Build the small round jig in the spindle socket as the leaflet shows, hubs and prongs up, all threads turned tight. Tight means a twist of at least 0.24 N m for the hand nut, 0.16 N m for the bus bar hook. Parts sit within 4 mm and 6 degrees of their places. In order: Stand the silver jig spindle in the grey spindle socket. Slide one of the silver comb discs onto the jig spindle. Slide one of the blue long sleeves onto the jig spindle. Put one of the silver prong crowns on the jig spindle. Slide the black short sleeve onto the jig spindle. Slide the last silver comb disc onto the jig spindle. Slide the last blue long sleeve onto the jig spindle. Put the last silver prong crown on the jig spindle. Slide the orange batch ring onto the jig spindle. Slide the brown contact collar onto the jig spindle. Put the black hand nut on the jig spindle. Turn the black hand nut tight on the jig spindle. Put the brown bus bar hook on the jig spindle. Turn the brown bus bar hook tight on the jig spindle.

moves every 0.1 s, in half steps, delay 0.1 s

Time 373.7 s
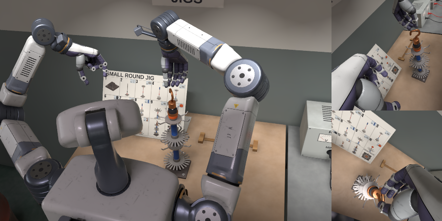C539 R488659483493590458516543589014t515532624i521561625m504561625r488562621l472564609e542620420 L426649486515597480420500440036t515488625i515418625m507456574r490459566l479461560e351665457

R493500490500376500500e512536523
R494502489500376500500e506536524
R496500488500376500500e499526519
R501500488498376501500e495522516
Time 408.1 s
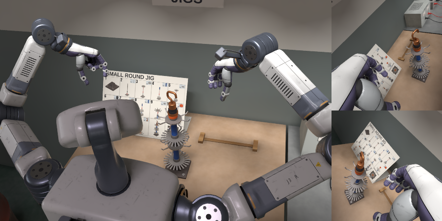C539 R528653461476597491466500594056t515511624i521582625m504583625r487583622l473585609e590644381 L426649485515597480420500440036t515488625i515418625m507456574r490459566l479461560e351665457

hold
hold
hold
hold
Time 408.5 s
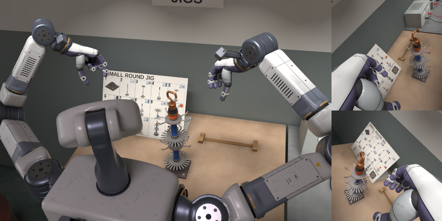C539 R528653461476597491466500594056t515511624i521582625m504583625r487583622l473585609e590644381 L426649485515597480420500440036t515488625i515418625m507456574r490459566l479461560e351665457

done
